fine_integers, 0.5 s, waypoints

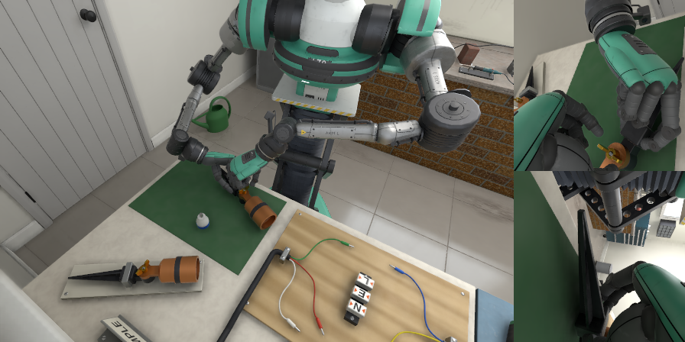R 363 -154 844, 44 66 -61, -83 55 0, 27, tips 14 24 124, 22 67 125, 6 67 125, -10 43 56, -22 42 51. L 388 -119 897, 0 1 -100, -48 88 1, 22, tips 15 -21 124, 15 -72 125, 6 -44 74, -9 -40 66, -21 -39 60. Base. Camera 857 70 1481, -66 -21 -72, -33 94 3
36276,-15393,84397,-10812,20055,5321,2740,1420,2427,12400,2222,6681,12485,563,6653,12477,-1032,4280,5591,-2206,4197,5114,38768,-11927,89745,-7785,30386,196,2161,1519,-2129,12438,1510,-7226,12527,636,-4354,7410,-948,-4002,6582,-2135,-3861,5957,0,0,0

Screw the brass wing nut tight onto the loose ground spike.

36395,-15425,84062,-10818,20105,5347,1249,2071,6535,10695,2052,4561,11693,529,4512,11510,-1042,4299,5546,-2169,4200,5129,38882,-12026,89391,-21780,22443,22,2167,1509,-2072,12372,1472,-7156,12519,633,-4365,7432,-952,-4004,6594,-2147,-3920,5892,4,1,3
